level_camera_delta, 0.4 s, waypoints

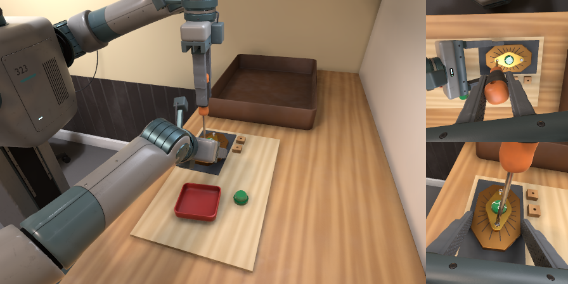R -28 427 561, 24 63 74, 95 0 -31, 88. L -27 263 555, 0 100 0, 20 0 98, 33. Base. Camera 1256, -1 58 81, 100 2 0

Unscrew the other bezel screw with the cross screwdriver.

R500500500500500500490 L500508500500504500467
